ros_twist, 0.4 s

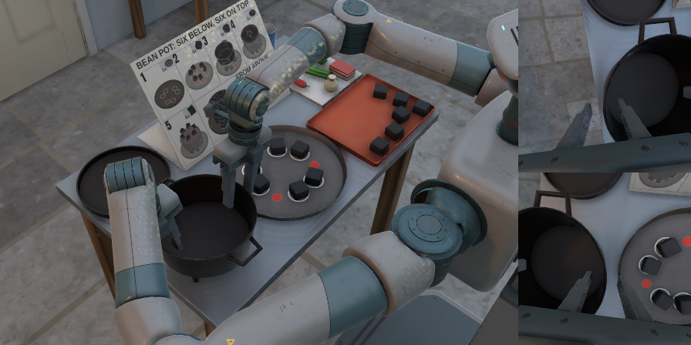R 492 237 96, 0 13 -99, 0 -99 -13, 54. L 492 454 95, -1 -13 -99, 0 -99 13, 54. Base. Camera -74 797 1040, 45 -50 -74, -74 -67 0

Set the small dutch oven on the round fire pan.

right_twist: {linear: {x: 0.000, y: 0.000, z: 0.000}, angular: {x: 0.00, y: 0.00, z: 0.00}}
right_gripper: {position: 0.054}
left_twist: {linear: {x: 0.001, y: -0.001, z: -0.002}, angular: {x: 0.00, y: 0.00, z: 0.00}}
left_gripper: {position: 0.054}
cmd_vel: {linear: {x: 0.000, y: 0.000}, angular: {z: 0.000}}
